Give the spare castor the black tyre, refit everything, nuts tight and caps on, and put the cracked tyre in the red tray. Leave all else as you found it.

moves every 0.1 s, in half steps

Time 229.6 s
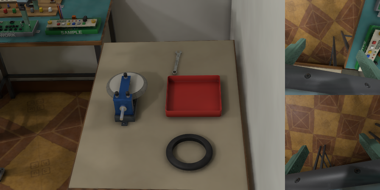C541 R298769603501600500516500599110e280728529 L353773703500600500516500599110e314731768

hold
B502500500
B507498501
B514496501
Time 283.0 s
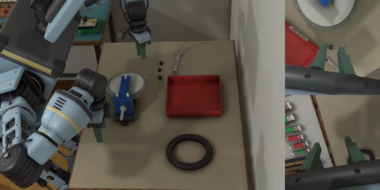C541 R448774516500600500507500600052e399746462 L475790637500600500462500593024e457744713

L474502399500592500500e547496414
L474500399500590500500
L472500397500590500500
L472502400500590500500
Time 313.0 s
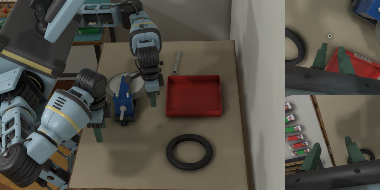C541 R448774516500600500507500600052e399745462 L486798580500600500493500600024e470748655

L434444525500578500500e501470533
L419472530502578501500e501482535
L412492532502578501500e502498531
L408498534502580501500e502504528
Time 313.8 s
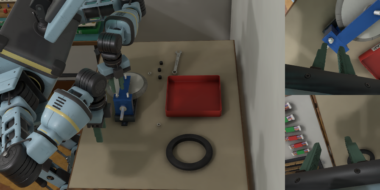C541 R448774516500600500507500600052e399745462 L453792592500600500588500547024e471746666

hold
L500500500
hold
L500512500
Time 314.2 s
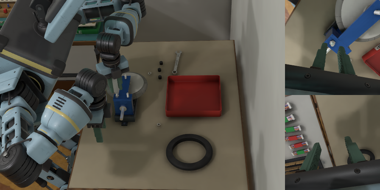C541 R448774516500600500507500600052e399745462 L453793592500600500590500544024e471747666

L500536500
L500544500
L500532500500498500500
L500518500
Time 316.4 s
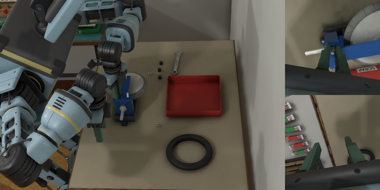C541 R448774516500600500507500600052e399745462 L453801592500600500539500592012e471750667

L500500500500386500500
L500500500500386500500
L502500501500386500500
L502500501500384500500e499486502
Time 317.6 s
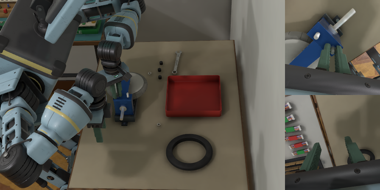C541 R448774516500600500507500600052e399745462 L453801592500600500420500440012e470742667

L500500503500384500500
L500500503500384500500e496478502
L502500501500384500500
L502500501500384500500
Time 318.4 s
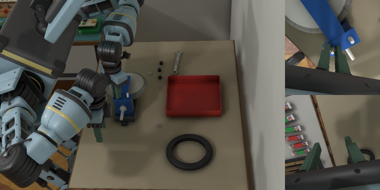C541 R448774516500600500507500600052e399745462 L453801592500600500572500431012e468734666

hold
hold
L502500501500500500500
hold
L502500501500508500510
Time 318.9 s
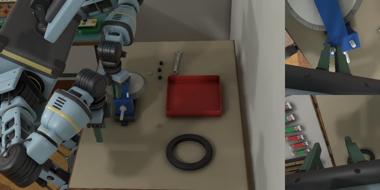C541 R448774516500600500507500600052e399745462 L453801592500600500579500439012e468733666

L500500500500550500500
L500500500500594500500
L500500500500612500500
L500500500500614500500
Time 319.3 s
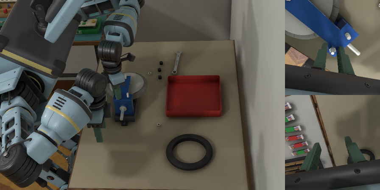C541 R448774516500600500507500600052e399745462 L453801593500600500533500406022e469737667

L498500499500614500500
L500500500500614500500e503514500
L500500500500614500500
L500500500500616500500
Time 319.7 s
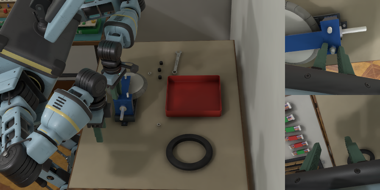C541 R448774516500600500507500600052e399745462 L453801592500600500449500414022e470741667

L500500500500616500500
L500500500500614500500
L500500500500616500500e501508498
L500500500500614500500
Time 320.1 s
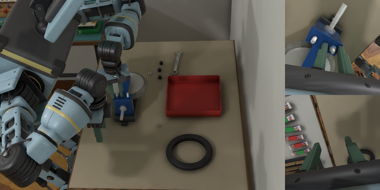C541 R448774516500600500507500600052e399745462 L453801592500600500401500484022e470744667

L500500500500614500500
L500500500500614500500
L498500499500616500500
L498500499500616500500e501510498
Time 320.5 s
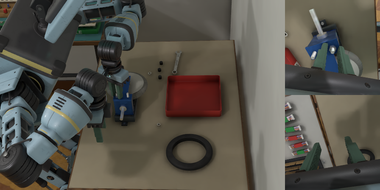C541 R448774516500600500507500600052e399745462 L453801592500600500425500566022e471747667

L500500500500614500500
L500500500500616500500
L500500500500614500500e500506497
L500500500500614500500
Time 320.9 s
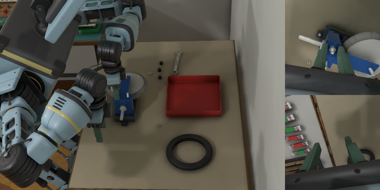C541 R448774516500600500507500600052e399745462 L453801592500600500502500600022e471749667

L500500500500614500500
L500502500500614500500
L500500500500614500500
L500500500501598498478e500500497
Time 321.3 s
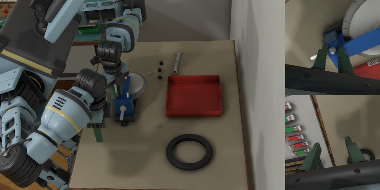C541 R448774516500600500507500600052e399745462 L453801592500600500578500563022e471752667

L500500500501518498500
L500500500500430500500
L500500500500392500500
L500500500500386500500
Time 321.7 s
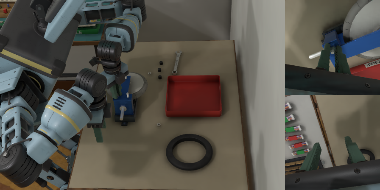C541 R448774516500600500507500600052e399745462 L453801592500600500557499582012e471751666

L500500500500384500500e498486499
L500500500500384500500
L500500500500384500500
L500500500500384500500
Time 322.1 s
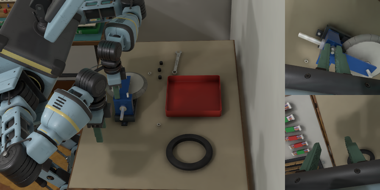C541 R448774516500600500507500600052e399745462 L453801592500600501474499596012e471748666

L500500500500384500500e498486499
L500500500500382500500
L500500500500384500500
L500500500500386500500
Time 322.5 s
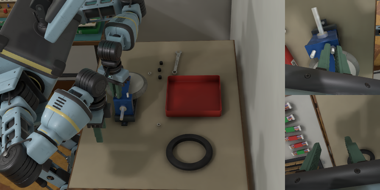C541 R448774516500600500507500600052e399745462 L453801592500600501409500540012e471746667

L500500500500384500500e499484504
L500500500500384500500
L500500500501386498500
L500500500500384500500
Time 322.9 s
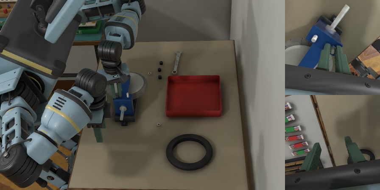C541 R448774516500600500507500600052e399745462 L453800592500600500410500456012e470743667

L500500500500384500500
L500500500500386500500e496478499
L500500500500384500500
L500500500501382498500
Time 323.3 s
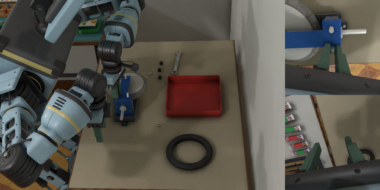C541 R448774516500600500507500600052e399745462 L453800592500600500478500403012e469739667

L500500500501386498500
L500500500500384500500
L500500500500384500500
L502500501500392500500e494478498
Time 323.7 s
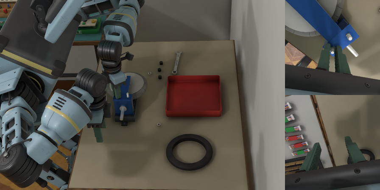C541 R448774516500600500507500600052e399745462 L453800592500600500560500420012e469736667

L502500501500432500500
L500500500500476500500
hold
hold
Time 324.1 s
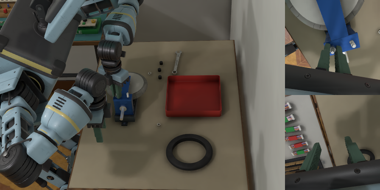C541 R448774516500600500507500600052e399745462 L453800592500600500581500442012e468733666

L500500500500550500510
L500500500500598500500
L500500500500614500500
L502500501500614500500
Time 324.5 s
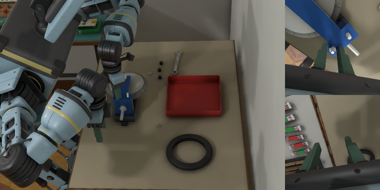C541 R448774516500600500507500600052e399745462 L453800592500600500537500407022e469737667

L500500500500616500500e503514500
L500500500500614500500
L498500499500614500500
L500500500500616500500
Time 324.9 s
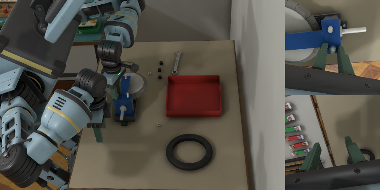C541 R448774516500600500507500600052e399745462 L452800592500600500452500412022e470741667

L500500500500614500500e503514500
L500500500500614500500
L500500500500616500500
L500502500500614500500e502508501
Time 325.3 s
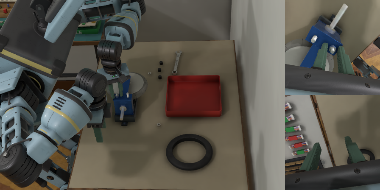C541 R448774516500600500507500600052e399745462 L453800592500600501402500481022e470744667

L500502500500614500500
L500500500500614500500
L500500500500616500500
L500500500500614500500
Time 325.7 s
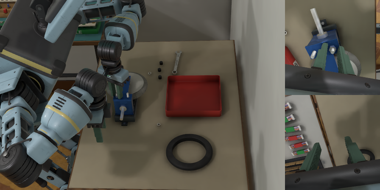C541 R448774516500600500507500600052e399745462 L453800592500600500422500563022e471747667

L500500500500614500500
L500500500500614500500
L500500500500614500500e500502500
L500500500500616500500
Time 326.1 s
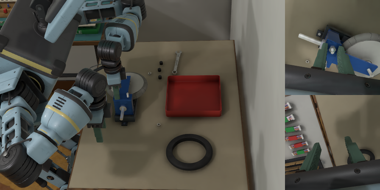C541 R448774516500600500507500600052e399745462 L453800592500600500498500600022e471749667

L500500500500614500500
L500500500502614501500
L500500500500614500500
L498500499500600500478
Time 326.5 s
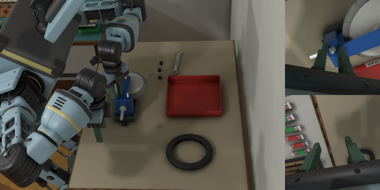C541 R448774516500600500507500600052e399745462 L453800592500600500575500566022e471751667

L500500500500518500500
L500500500500432500500e498486499
L500500500500392500500
L500500500500386500500
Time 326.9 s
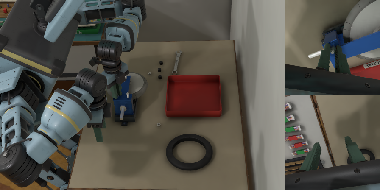C541 R448774516500600500507500600052e399745462 L453800592500600500554500584012e471750667

L500500500500384500500
L500500500500384500500
L500500500500386500500
L500500500500386500500e498484499
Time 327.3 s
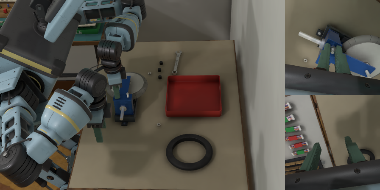C541 R448774516500600500507500600052e399745462 L453800592500600500471500596012e471749667

L500500500500386500500
L500500500500384500500
L500500500500384500500
L500500500500386500500
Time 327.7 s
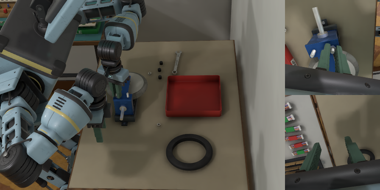C541 R448774516500600500507500600052e399745462 L453800592500600500408500539012e471746667

L500500500500386500500e499480502
L500500500500384500500
L500500500500384500500
L500500500500386500500
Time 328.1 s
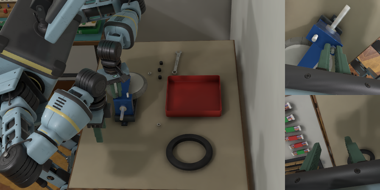C541 R448774516500600500507500600052e399745462 L453800592500600500411500454012e470743667

L500500500500386500500
L500500500500384500500
L500500500500386500500e496478499
L500500500500384500500
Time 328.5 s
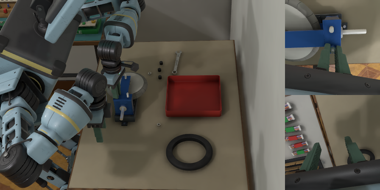C541 R448774516500600500507500600052e399745462 L453800592500600500478500403012e469739667

L500500500500386500500
L500500500500386500500
L500500500500384500500
L500500500500392500500
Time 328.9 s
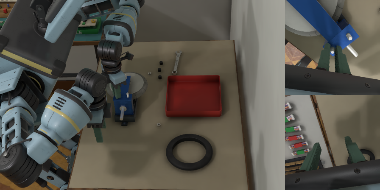C541 R448774516500600500507500600052e399745462 L453800592500600500561500421012e469735667

L500500500500434500500
hold
hold
hold
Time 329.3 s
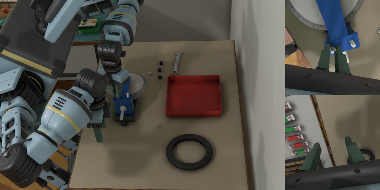C541 R448774516500600500507500600052e399745462 L453800592500600500581500441012e468734666

L500500500500548500510e500500500
L500500500500596500500
L500500500500614500500
L500500500500614500500
